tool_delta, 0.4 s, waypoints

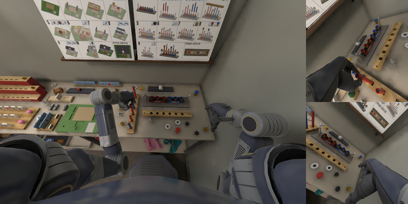R 282 469 218, 0 100 0, 3 0 100, 72, tips 15 -12 123, 15 106 124, 6 43 74, -10 40 67, -22 39 60. L -146 555 349, 0 100 0, -53 0 -85, 2, tips 15 -35 124, 17 -60 125, 7 -45 63, -10 -41 57, -22 -41 51. Base. Camera 700, 0 83 56, 100 0 0

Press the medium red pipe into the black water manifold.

R500500500500500500499t500500500i500500500m500500500r500500500l500500500 L520430457500500500498t502483494i502516494m500500499r499499499l500500499 B500500500
